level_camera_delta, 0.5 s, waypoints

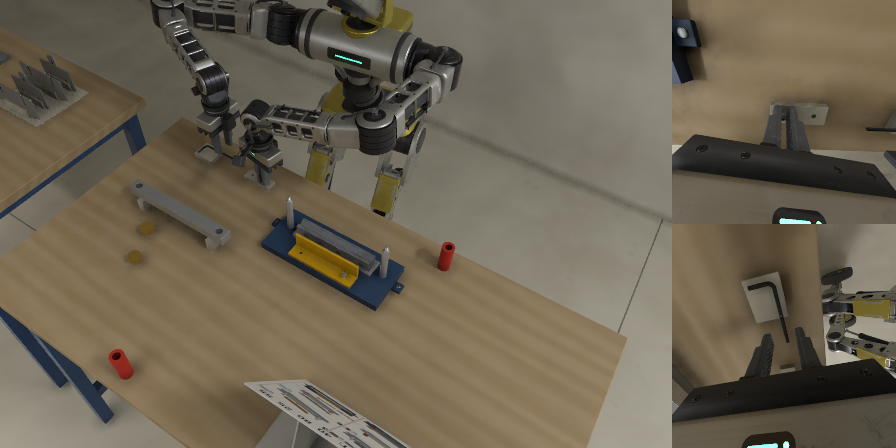R -285 1066 1154, 0 100 0, 55 0 83, 31. L -172 1092 1056, 0 100 0, -72 0 69, 9. Base. Camera 1119, 1 77 64, 100 -1 0

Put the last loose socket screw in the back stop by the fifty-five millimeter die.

L507416483500492500491 B500500500
